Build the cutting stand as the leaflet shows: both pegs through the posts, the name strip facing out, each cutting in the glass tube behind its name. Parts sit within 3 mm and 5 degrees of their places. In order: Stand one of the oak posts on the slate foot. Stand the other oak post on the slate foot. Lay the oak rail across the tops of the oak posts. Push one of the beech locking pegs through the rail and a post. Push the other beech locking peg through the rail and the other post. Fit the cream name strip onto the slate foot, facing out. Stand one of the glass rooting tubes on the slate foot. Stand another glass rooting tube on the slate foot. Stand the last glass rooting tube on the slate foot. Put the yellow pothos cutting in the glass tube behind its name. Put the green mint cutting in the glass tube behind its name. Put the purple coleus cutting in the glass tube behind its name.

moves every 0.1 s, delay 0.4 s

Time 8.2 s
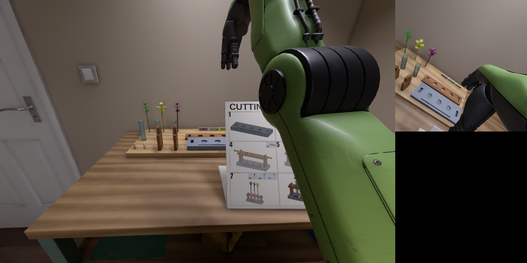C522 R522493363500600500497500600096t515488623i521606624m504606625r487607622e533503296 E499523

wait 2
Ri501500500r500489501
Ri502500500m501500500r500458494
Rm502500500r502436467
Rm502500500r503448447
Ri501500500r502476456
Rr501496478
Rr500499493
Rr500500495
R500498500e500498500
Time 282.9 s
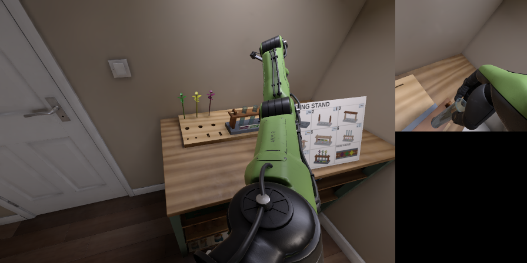C540 R593572421506600499585495553017t515528624i523560625m506560625r490543556e560557342 E451540

R499504500500501501500
R499504500
R500502500500501500500
hold
hold
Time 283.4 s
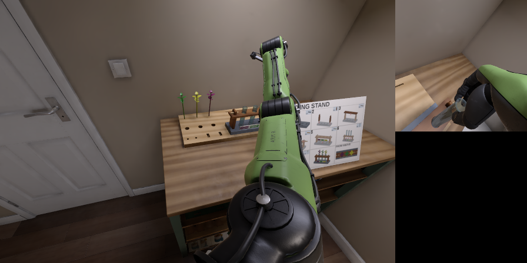C540 R593573421505600499585496552017t514528624i523560625m506560625r490543556e560557342 E451540

R500508500500503500500
R499516500500507499500
R499522500500509499500
R500525500499509500500
R500526499500509500500
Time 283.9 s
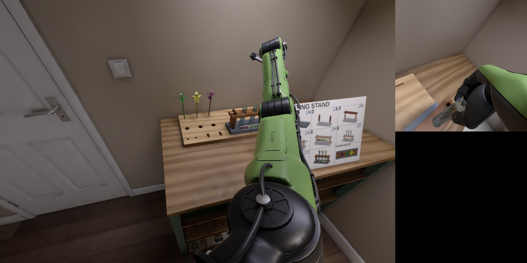C540 R593575421505600499586496550017t514528624i523560625m506560625r490543556e560558342 E451540

R500525499500508500500
R500521499500507500500
R500516499500505500500
R500512499500503500500
R500508500500502500500
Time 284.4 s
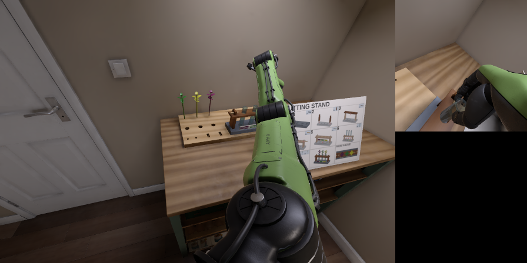C540 R593588421505600498593496536017t514528624i523560625m506560625r490543556e558562342 E451540

R500504500
hold
hold
R499500500500500499500
R499500500500499499500
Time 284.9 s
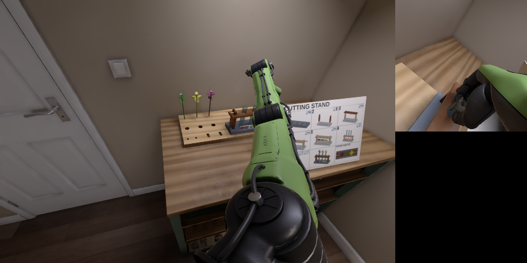C540 R593594421505600497595496530017t514528624i523560625m506560625r490543556e557564343 E451540

hold
hold
R500501499500500500500
R500503499
R500504500500501500500
R500505500t500513496i499494498
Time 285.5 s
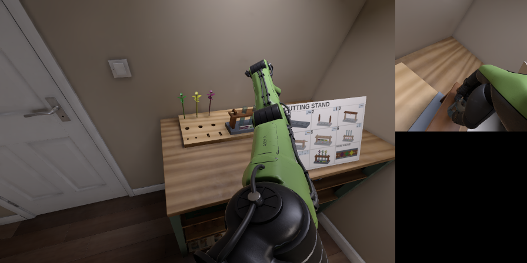C540 R593594421506600497595495531017t514528624i523560625m506560625r490543556e557564343 E451540

Rt500514496i499493498m500494498
Rt501516496i499492498
Rt501516496
hold
R500504501m500493497
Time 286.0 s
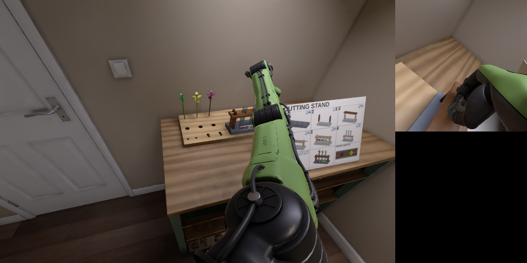C539 R593594421506600497595495530017t514528624i523560625m506560625r490543556e558564343 E451540

R500501501499499500500
R500499502499497499500
R500499502498496499500
R500499501498495500500t501513496i499494498m500495498
Rt501511497i499495498m500496498
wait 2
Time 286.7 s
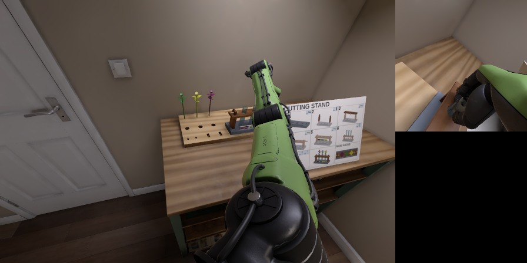C540 R593594421507600497594495533017t514528624i524559625m506560625r490543556e557564342 E451540

R499500500
R499501499500501500500
R500502499
R500503500
R500504500500501500500
R500505500t502512497i498493498m500494498
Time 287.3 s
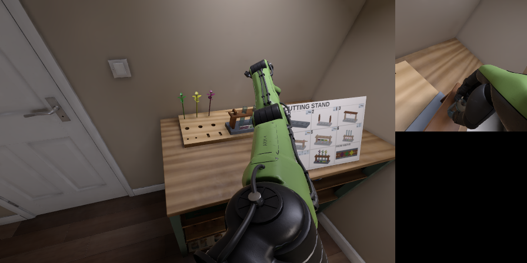C540 R593594422506600495593496536017t514528624i524560625m506561625r490543556e557564343 E451540

Rt502514496i498492497
Rt503516496m500493498
hold
hold
R500501501
